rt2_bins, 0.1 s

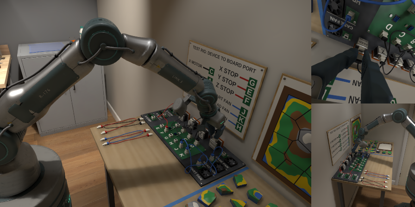R 756 189 94, 37 26 -89, -55 84 1, 15. Base. Camera 431 -500 628, 9 87 -49, 100 -8 5

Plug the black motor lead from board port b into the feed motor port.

0 128 128 127 129 127 128 255 128 128 128
